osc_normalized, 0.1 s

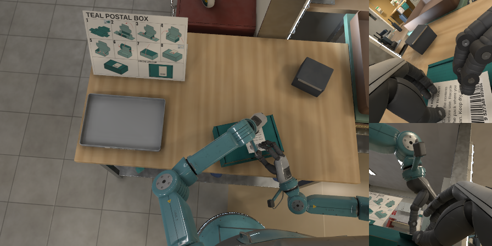R 424 -38 107, 76 54 -36, 50 -14 85, 30, tips 18 22 125, 21 68 125, 4 68 125. L 510 -24 88, 3 0 -100, -67 74 -2, 27, tips 15 -26 124, 21 -68 125, 4 -68 125. Base. Camera 183 267 1249, 31 -3 -95, -8 -100 0

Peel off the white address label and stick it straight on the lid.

[-0.039, -0.027, 0.006, 0.000, 0.000, 0.000, 0.42, 0.000, 0.000, 0.000, 0.000, 0.000, 0.000, 0.000, 0.000, 0.000, 0.000, 0.000, 0.000, 0.000, 0.000, 0.000, 0.41, 0.000, 0.000, 0.000, 0.000, 0.000, 0.000, 0.000, 0.000, 0.000, 0.000, 0.000, 0.000]
